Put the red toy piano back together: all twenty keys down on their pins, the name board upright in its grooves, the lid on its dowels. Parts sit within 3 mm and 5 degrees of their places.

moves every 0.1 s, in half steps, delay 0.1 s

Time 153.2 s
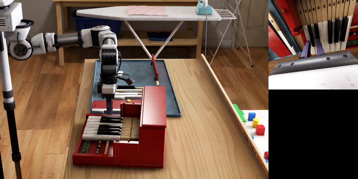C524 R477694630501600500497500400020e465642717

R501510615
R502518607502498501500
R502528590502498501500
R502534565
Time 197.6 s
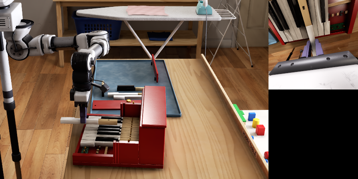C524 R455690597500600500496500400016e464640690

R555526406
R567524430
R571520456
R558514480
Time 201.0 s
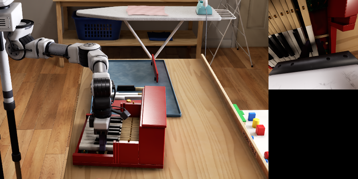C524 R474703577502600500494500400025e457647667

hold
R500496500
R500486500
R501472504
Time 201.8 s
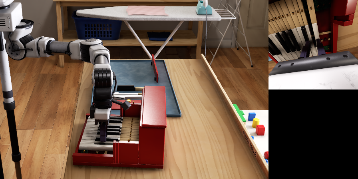C524 R475696583501600500494500400024e458644671

R514480606
R513482612502498501500
R513482612
R513484612502496501500
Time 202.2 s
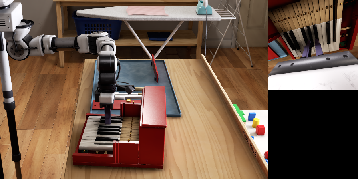C524 R478691606502600500495500400014e464642693

R513486612499496502500
R513488612499496502500
R513492612
R513494610502496501500
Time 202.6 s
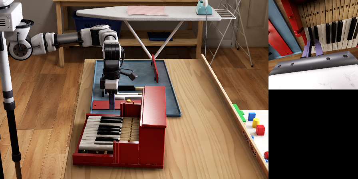C524 R480688629501600499498499400014e465641716

R513498612e477512598
R513500612501496502500e471514598
R513504612
R513506610500496500500
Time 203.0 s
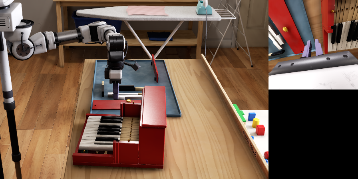C524 R483688653500600500500500400014e460643737

R513510610
R513514610502498501500
R513518610501498502500
R513520610
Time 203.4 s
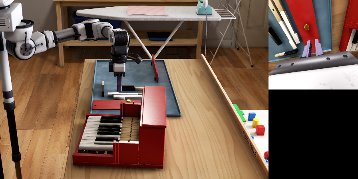C524 R486690676501600500502500400014e450645756

R513522612500498500500
R513522610
R512524608
R512524606
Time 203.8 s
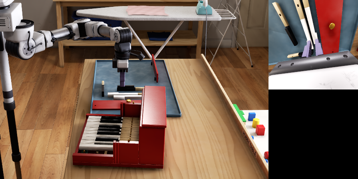C524 R489695699500600500503500400014e438649771

R510524593
R509524576
R507522548e476520516
R503518526
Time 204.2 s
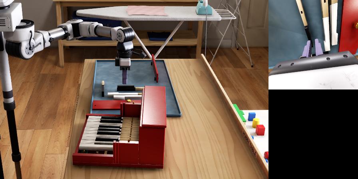C524 R491700718500600500503500400014e427652780

R502510509
hold
R500500500
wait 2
R500506500500498500500
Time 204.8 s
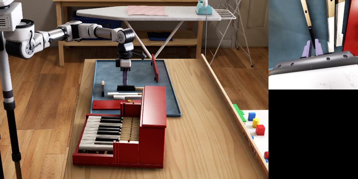C524 R491702719500600500503500400014e426654781

R502512499
R502518499
R501520498
R500516500
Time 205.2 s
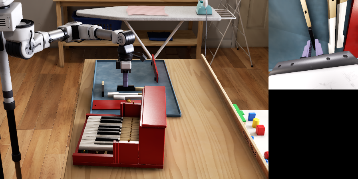C524 R492704719500600500504500400014e426655781

R500510500
hold
R500502500
R500500500500500500492
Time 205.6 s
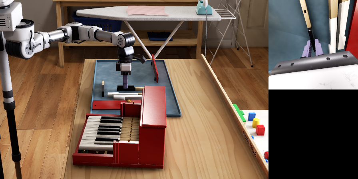C524 R492706719500600500504500400014e426656781

hold
hold
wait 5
R500488500
R499472498
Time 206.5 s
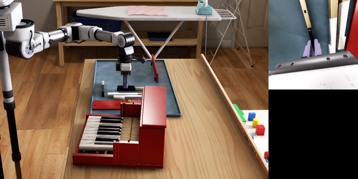C524 R492706719500600500504500400010e426656781

R490458485
R479452467
R461454441
R449460420e522462483
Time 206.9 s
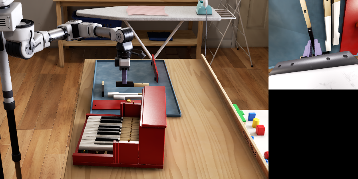C524 R489699716500600500504500400010e427652780

R441468410500502500500e526442476
R439472405
R437474404500502500500
R439474405500504500500
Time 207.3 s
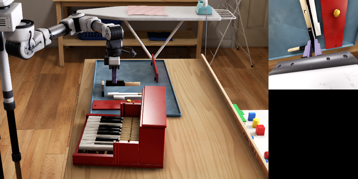C524 R478692698501600501503500400010e432643776

R440476405
R444476402
R447480399498504501500
R451482398
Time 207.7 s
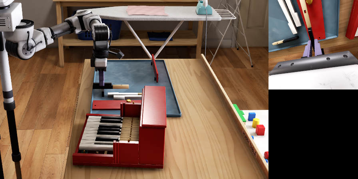C524 R465686678501600501501501400010e442637765

R456484395500504500500
R461488391500504500500
R470492389
R477496387498502499500
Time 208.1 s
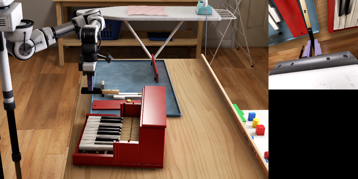C524 R455683656501600501498501400010e454631746

R485502387500504500500
R492506385
R501508385498502499500
R507512385498502499500
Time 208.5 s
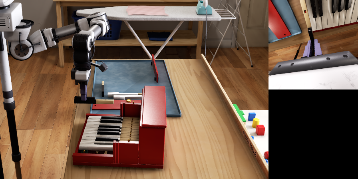C524 R451683632500600501496501400010e461629722

R515516387498504499500
R518518389
R526518391
R534520393
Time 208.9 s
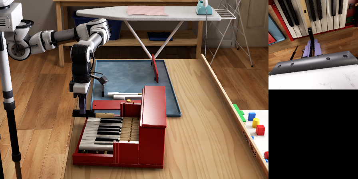C524 R454686608500600501494501400010e463631698

R548524402
R563524412
R573522436
R572520461
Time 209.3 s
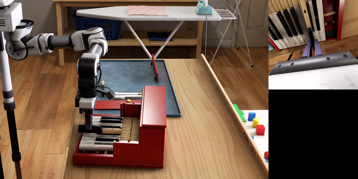C524 R462690587500600500494500400010e459635677

R559514484
R541508495
hold
R508502502
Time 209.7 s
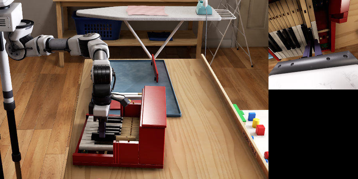C524 R474693581501600500494500400010e457638670

hold
hold
hold
R500500500
hold
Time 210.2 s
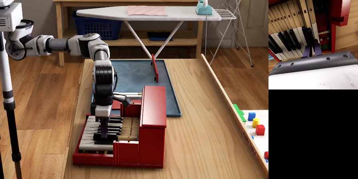C524 R475694581501600500494500400010e457638670

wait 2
R502502501
R504506499
R504510499
R502512499
R500512500
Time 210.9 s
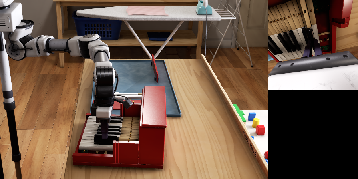C524 R476695581501600500494500400010e457639670

R500512500
R500510500
R500510500
R500512500
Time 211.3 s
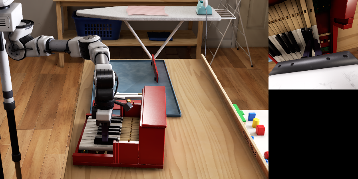C524 R476697581501600500494500400010e458640670

R500512500
R500512500
R500512500
R500510500
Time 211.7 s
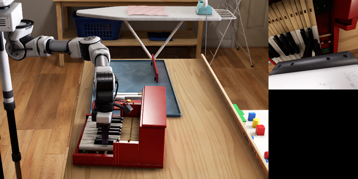C524 R476700581501600500494500400010e458641670

hold
hold
hold
R500500500500500500510
R500500500500500500504
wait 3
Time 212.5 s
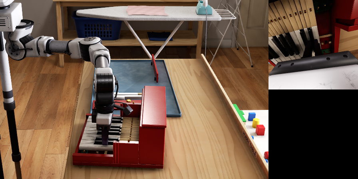C524 R476701581501600500494500400010e458642670

hold
R500492500
R500480500
R500468508
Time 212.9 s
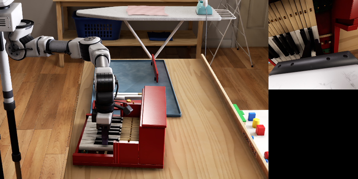C524 R476700581501600500494500400014e458642670

R500460523
R500464548500498500506
R500476577
R500492600
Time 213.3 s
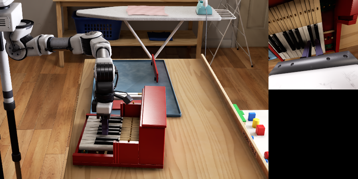C524 R476693588501600500495500400014e459638676

R499502608500498500500
R501508611
R502508613501496502500
R504508614501496502500
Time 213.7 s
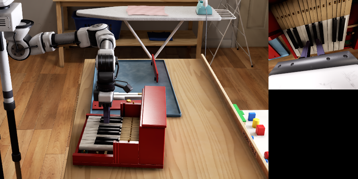C524 R476693611502600500496500400020e464636698

R506508612501496502500
R513510612500496500500
R517510611500496500500
R522508609501496502500
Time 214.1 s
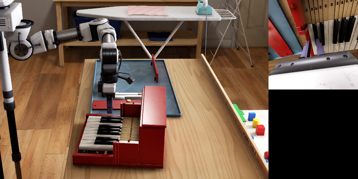C524 R478695635501600499499499400020e463636722

R526508608501496502500
R531508607502496501500
R535508606500496500500
R540508606
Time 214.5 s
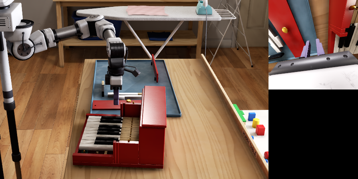C524 R484697657500600500502500400020e457637742

R542508604500498500500
R543508602
R545510603
R541512595
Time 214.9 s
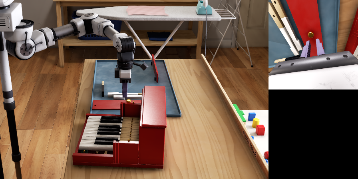C524 R493698679500600499503499400020e449638757

R534514583
R526514562
R516516538
R509512517
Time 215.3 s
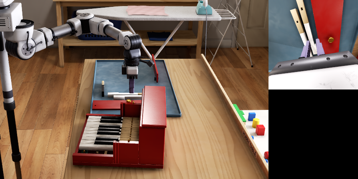C524 R499701695500600500503500400020e443641765

hold
hold
hold
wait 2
R487502502500500500508
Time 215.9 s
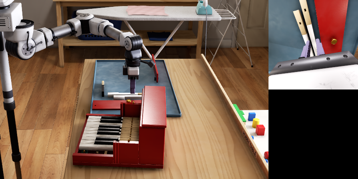C524 R500702696500600500503500400020e442641766

R471502506
R449500512
R430498517
R422500518
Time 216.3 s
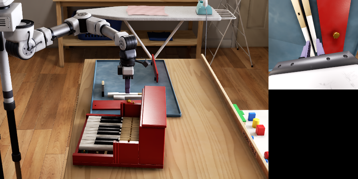C524 R492702698500600500503500400022e439641769

R423502519
R435504516e462504530
R449508512e470510524
R467520507
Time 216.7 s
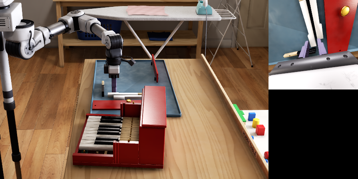C524 R478703702501600500503500400028e429641778

R484528504
R496526501
R498518499
hold
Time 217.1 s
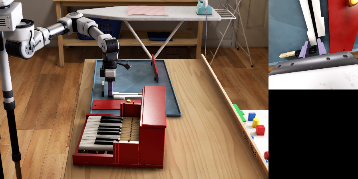C524 R474708702500600500503500400028e427643780

hold
R502500501500500500489
hold
hold
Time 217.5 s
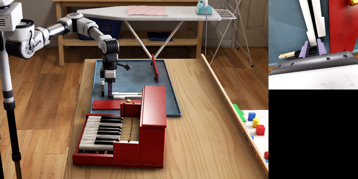C524 R474708702500600500503500400028e427644780

hold
hold
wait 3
R500500508
R498500514
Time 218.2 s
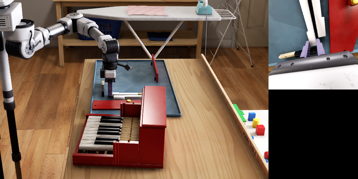C524 R474708702500600500503500400022e427644780

R499500516
R500500515
R499500510
R499500504500500500510
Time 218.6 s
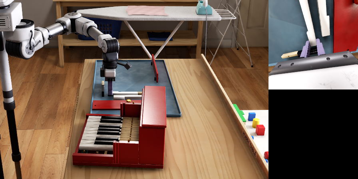C524 R474708706500600500503500400022e425644781

R500500500500500500506
hold
hold
hold
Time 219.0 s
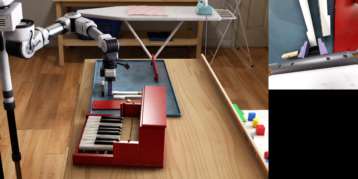C524 R474708706500600500503500400032e424644782

hold
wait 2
R500490500
R502478501
R507472498
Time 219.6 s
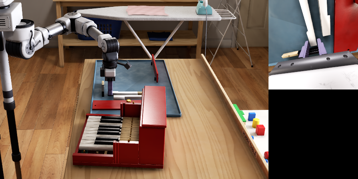C524 R474708706500600500503500400028e424643782

R517474492500500500492
R540482485
R561490478
R573496474
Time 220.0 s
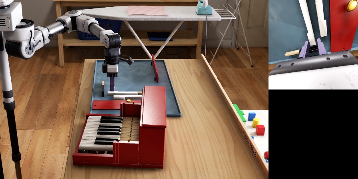C524 R478703704500600500503500400024e427641779

R573498474
R568500474
R561500478
R544500484
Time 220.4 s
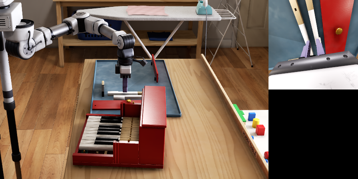C524 R493702699500600500503500400020e438641771

R528500491
R514500496
hold
hold
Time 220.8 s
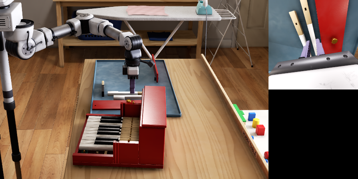C524 R500702696500600500503500400020e442641766

hold
hold
R498506499
R498514499
R500520500
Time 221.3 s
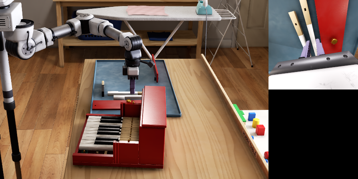C524 R500703696500600500503500400020e442642766

R500522500
R500518500
R500512500
hold
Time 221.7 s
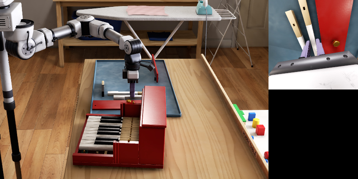C524 R500707696500600500503500400020e442644766

R500502500
R500500500500500500489
hold
hold
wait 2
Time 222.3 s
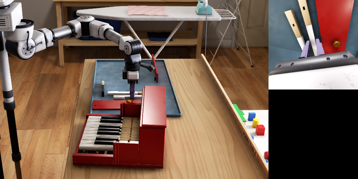C524 R500707696500600500503500400016e442644766

hold
hold
R500500500500500500493
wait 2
R500488500
R499472498
R491452483
R482438463
